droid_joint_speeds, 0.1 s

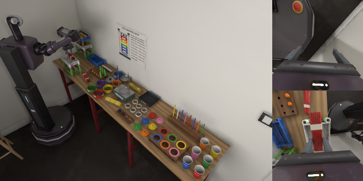R joints 132 59 -125 128 -79 17 101, 381 -246 1024, 0 0 -100, -80 60 0, 35. L joints 8 21 -119 30 3 -8 116, 74 293 393, 0 0 -100, 0 100 0, 110. Torso joints 745. Base. Camera -1234 -1417 2101, 73 18 -66, 24 -97 0

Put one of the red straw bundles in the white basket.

[-0.14, -0.14, -0.01, -0.14, 0.11, -0.06, 0.00, 0.71, 0.00, 0.00, 0.00, 0.00, 0.00, 0.00, 0.00, 0.00, 0.000, 0.000, 0.000, 0.00]
